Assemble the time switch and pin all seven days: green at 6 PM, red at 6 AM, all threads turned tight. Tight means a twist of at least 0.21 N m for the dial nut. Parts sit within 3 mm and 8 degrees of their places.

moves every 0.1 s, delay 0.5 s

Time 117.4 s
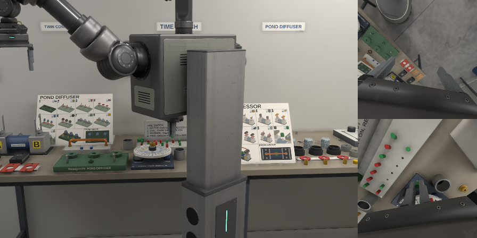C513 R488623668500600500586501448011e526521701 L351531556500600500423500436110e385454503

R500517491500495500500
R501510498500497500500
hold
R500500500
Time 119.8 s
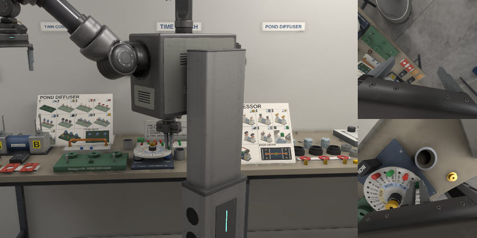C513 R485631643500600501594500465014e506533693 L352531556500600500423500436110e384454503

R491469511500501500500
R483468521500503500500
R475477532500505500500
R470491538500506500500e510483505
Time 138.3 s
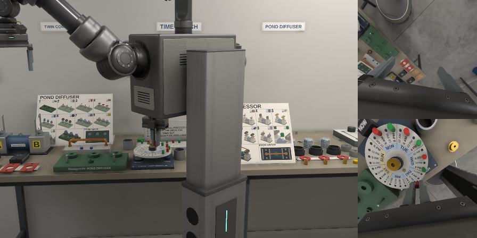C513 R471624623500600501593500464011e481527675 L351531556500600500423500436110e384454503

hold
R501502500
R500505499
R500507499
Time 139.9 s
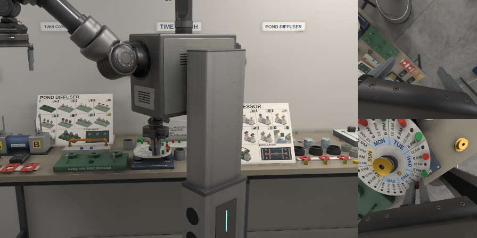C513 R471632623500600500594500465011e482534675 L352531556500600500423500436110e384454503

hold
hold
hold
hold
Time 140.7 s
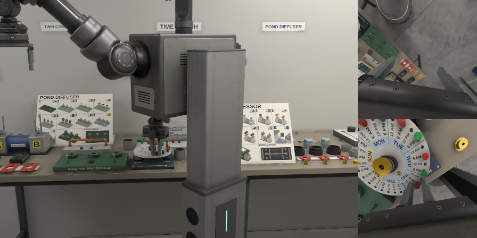C513 R471632623500600500593500464023e482534675 L352531556500600500423500436110e384454503

R494468525
R492478539e525471523
R491491546
R490502549
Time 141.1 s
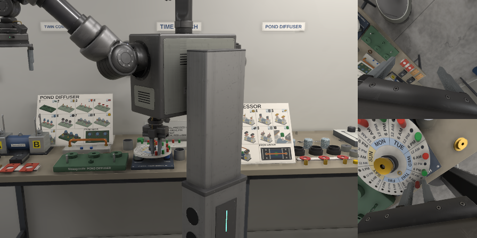C513 R471630623500600500593500464023e482532675 L352531556500600500423500436110e384454503

R489507550
R489510549
R490511548
R490512548
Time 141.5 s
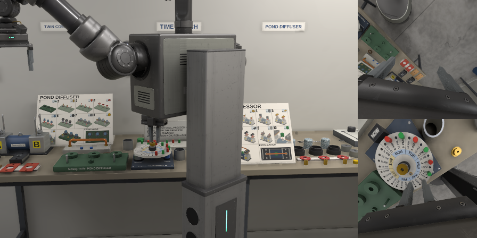C513 R469619632500600500593500464023e488520682 L351531556500600500423500436110e384454503

R490513548e511503507
R490514548
R490515547
R490519545
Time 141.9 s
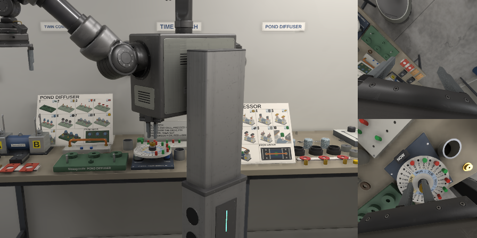C513 R465621652500600500593500464023e500520690 L352531556500600500423500436110e384454502

R491523542
R494527530
R497528517
R498523506
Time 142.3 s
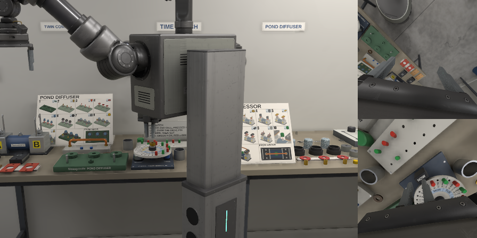C513 R460626672500600500593500464023e505521693 L352531556500600500423500436110e385454503

R499515501
R500507500
R500503499
hold
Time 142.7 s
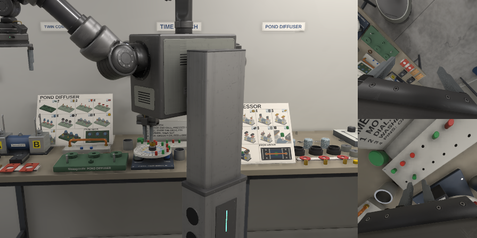C513 R457637689500600500593500464023e505530692 L352531556500600500423500436110e385454503

hold
hold
R500500500500500500477
hold
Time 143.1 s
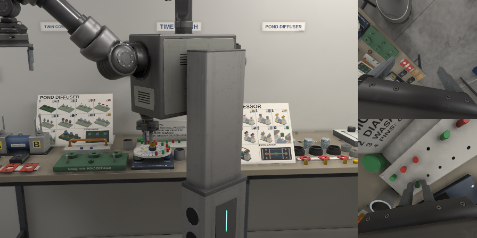C513 R456642690500600500593500464023e504534691 L352531556500600500423500436110e385454503

hold
hold
hold
hold
R501493500
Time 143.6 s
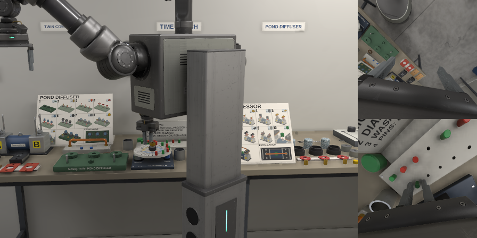C513 R456642690500600500593500464021e504534691 L352531556500600500423500436110e385454503

R501482500e501484503
R501472493
R501467480500501500500
R503468465500503500500
R504471454500504500500
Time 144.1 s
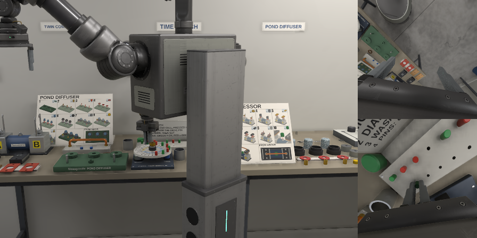C513 R456642690500600500593500464011e504534691 L352531556500600500423500436110e385454503

R505477449499505499500
R504480446499505499500e487488493
R504482445500505499500e481490491
R505484444500505500500e479493487
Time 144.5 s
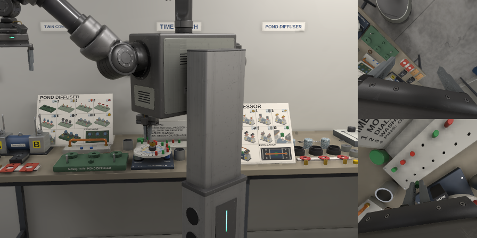C513 R457629683499600501593501463011e506524693 L352531556500600500423500436110e384454503

R505485445499505500500e476495485 Le501500500
R505486445499506500500e472495481 Le501499500
R505492444500506500500
R505501443500505499500
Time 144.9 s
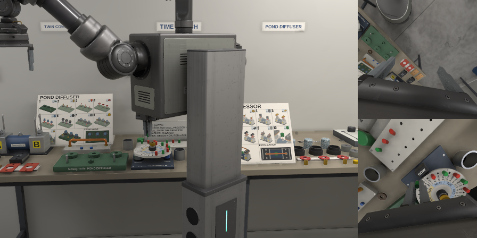C513 R459621664500600500590500457011e503520692 L352531556500600500423500436110e384454503

R504512451499505499500
R503523465499505500500
R503527480500505500500
R502524492500504500500
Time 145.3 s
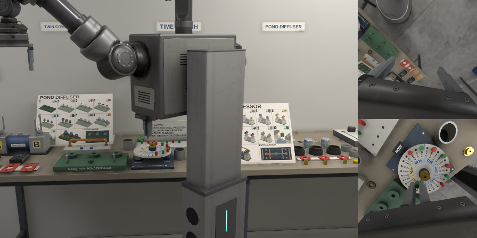C513 R461615639499600501586501449011e490518683 L352531556500600500423500436110e385454503

R501515498
R500507500
hold
hold
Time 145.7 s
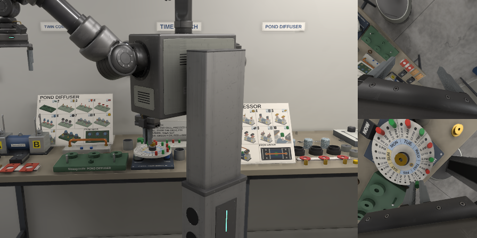C513 R462622624500600500583500444011e481524676 L351531556500600500423500436110e385454503

hold
R500502500
R500504499
R500506499500501500500
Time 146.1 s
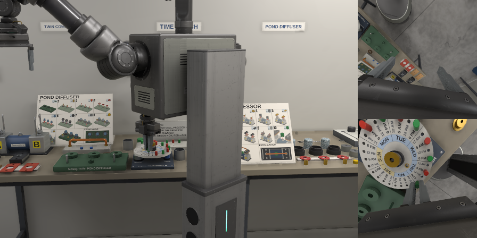C513 R463627623500600500581500442011e480530674 L352531557500600500423500436110e385454503

R500508499
R500512500
R500515500
R500512500
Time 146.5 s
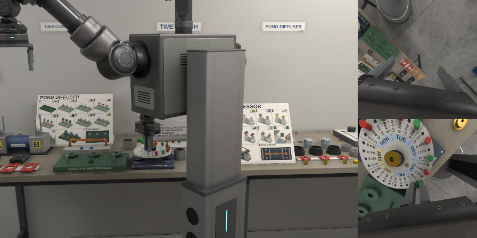C513 R462627623500600500581500442011e480531674 L352531556500600500423500436110e385454503

hold
hold
hold
R500503500
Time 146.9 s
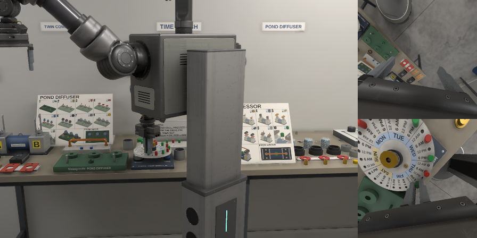C513 R462631622500600500581500441011e480533673 L352531556500600500423500436110e385454503

R500500500500500500512
Re499497500
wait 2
R500497500
R500488501
